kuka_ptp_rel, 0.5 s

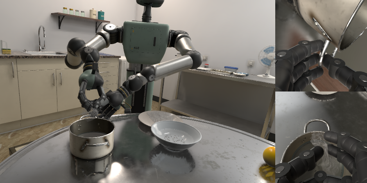R joints 51 33 -34 83 -59 -42 157, 773 -208 917, 69 20 -69, 39 -91 12, 2, tips 0 -5 142, 23 13 146, 0 14 148, -23 -21 103. L joints 73 6 -97 72 -19 -14 -70, 656 -222 829, 45 -68 -58, 66 -19 73, 0, tips 0 10 144, 23 -5 146, 0 -8 147, -23 -2 145. Torso joints 676. Camera 1389 -81 1148, -97 4 -26, 2 100 8

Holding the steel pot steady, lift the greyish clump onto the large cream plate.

R: GRIP(0.0)
